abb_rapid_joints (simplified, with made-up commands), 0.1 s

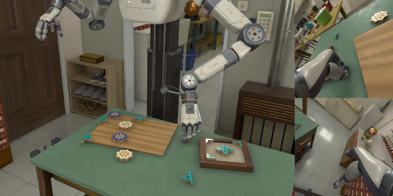R joints -33 37 46 144 56 -86 9, 318 -396 329, 0 0 -100, 100 0 0, 96, tips 15 -12 123, 21 106 124, 4 106 125, -13 107 122, -28 104 102. L joints -11 55 -39 105 -8 -56 94, 361 371 19, 0 0 -100, -86 -51 0, 0, tips 15 -32 125, 17 -50 125, 7 -44 71, -10 -40 63, -21 -39 56. Torso joints 770. Base. Camera 1331 804 631, -78 -49 -39, -54 84 1
T_ROB_R: MoveAbsJ [-32.5,37.2,46.4,143.8,55.8,-86.2,8.5], v10, fine, tool0;
T_ROB_R: g_MoveTo 96.0;
T_ROB_R: Set_thumb [14.9,-12.0,123.1];
T_ROB_R: Set_index [21.1,105.6,124.2];
T_ROB_R: Set_middle [3.9,106.3,125.3];
T_ROB_R: Set_ring [-12.6,106.7,121.6];
T_ROB_R: Set_little [-28.1,104.4,102.2];
T_ROB_L: MoveAbsJ [-11.0,54.8,-38.7,105.1,-8.1,-56.0,94.1], v10, fine, tool0;
T_ROB_L: g_MoveTo 0.0;
T_ROB_L: Set_thumb [14.8,-31.7,124.7];
T_ROB_L: Set_index [17.1,-49.8,125.0];
T_ROB_L: Set_middle [6.6,-43.5,70.6];
T_ROB_L: Set_ring [-10.0,-39.9,62.8];
T_ROB_L: Set_little [-20.9,-39.4,56.5];
Set_torso [770.4];
Set_base [0.0,0.0,0.0];

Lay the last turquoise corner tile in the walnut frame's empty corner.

T_ROB_L: Set_thumb [16.8,-43.6,120.7];
T_ROB_L: Set_index [18.3,-43.0,122.0];
T_ROB_L: Set_middle [6.6,-43.5,68.0];
T_ROB_L: Set_ring [-10.1,-39.9,60.2];
T_ROB_L: Set_little [-20.6,-39.9,54.7];
